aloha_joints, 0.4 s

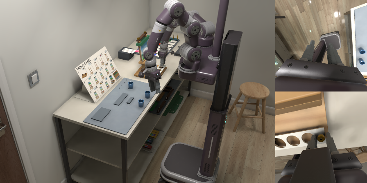R joints 34 75 27 51 0 27 -35, 443 -443 858, 1 0 -100, 1 -100 0, 31. L joints 47 7 25 124 -27 33 -142, 192 410 1160, -25 9 -96, 84 -47 -27, 40. Torso joints 911. Base. Camera -298 1761 2112, 34 -76 -56, -91 -41 0
[0.822, 0.125, 0.429, 2.168, -0.470, 0.578, -2.486, 0.43, 0.589, 1.316, 0.463, 0.887, 0.008, 0.469, -0.611, 0.33, 0.911, 0.000, 0.000, 0.000]

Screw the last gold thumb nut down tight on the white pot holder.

[0.822, 0.125, 0.430, 2.168, -0.470, 0.578, -2.486, 0.43, 0.588, 1.319, 0.460, 0.883, 0.008, 0.476, -1.464, 0.33, 0.911, 0.000, 0.000, 0.000]
